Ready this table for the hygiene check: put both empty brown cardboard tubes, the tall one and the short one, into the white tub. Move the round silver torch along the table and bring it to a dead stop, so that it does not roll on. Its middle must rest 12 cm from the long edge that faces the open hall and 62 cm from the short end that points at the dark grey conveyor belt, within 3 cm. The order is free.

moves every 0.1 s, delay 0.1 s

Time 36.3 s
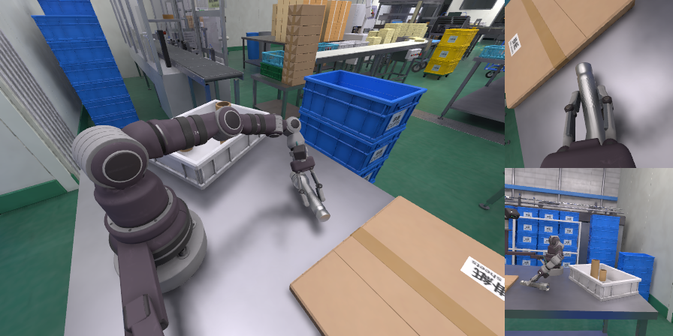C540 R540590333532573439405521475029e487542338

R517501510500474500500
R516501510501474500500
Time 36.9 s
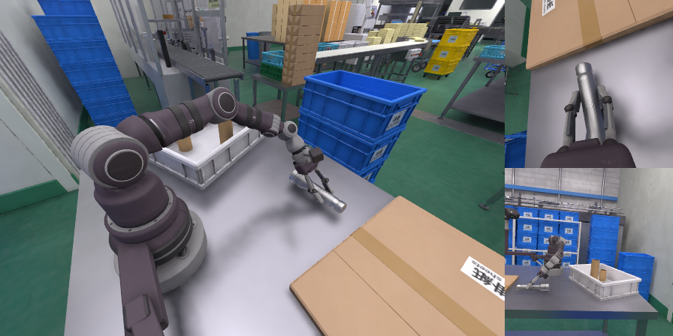C540 R548591338555573458425521438029e485534340

R516500511500476500500
R516499511500477500500
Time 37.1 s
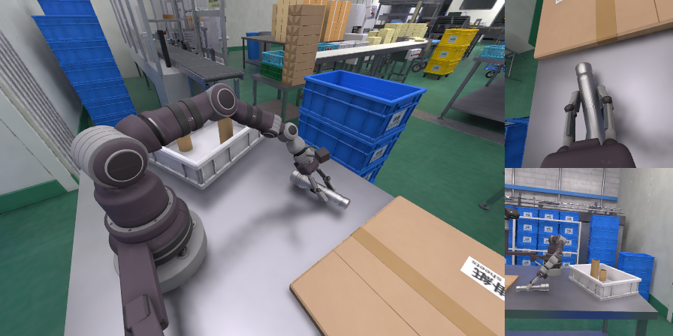C540 R551591340560572466434521428029e485533340

R515499511500479500500
R515499511500481500500
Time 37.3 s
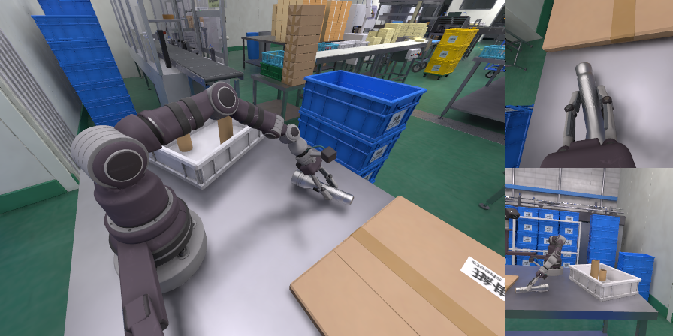C540 R553591341564572474444521420029e485532340

R515499511500483500500
R515499511501486500500
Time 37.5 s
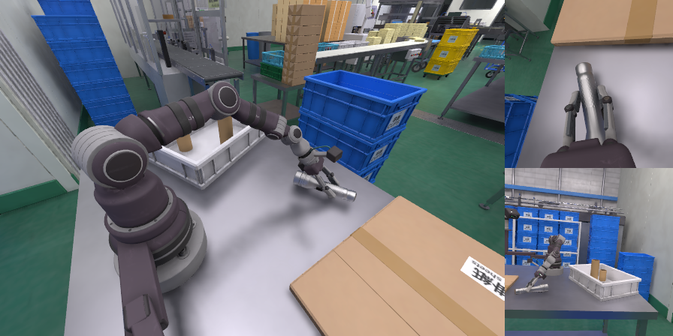C540 R556591343566572481453520414029e486531339

R515500510501488500500
R515501510500491500500
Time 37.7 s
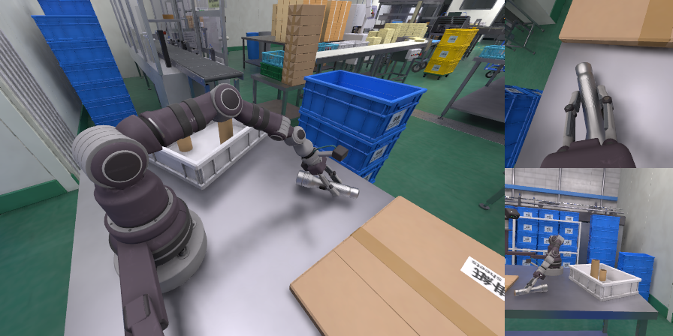C540 R558591345567573486460521411029e487532338

R513503509500494500500
R510505507
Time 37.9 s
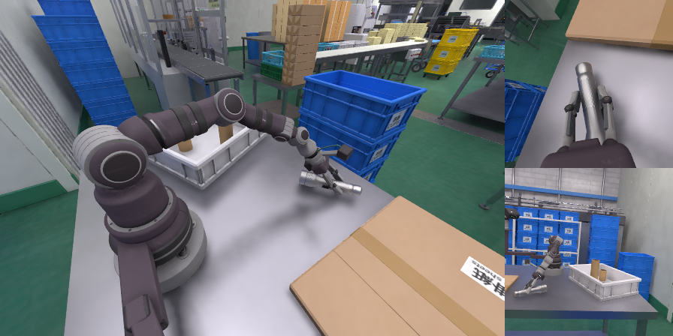C540 R561591346568573490464521409029e489534337

R506506505
R503505502
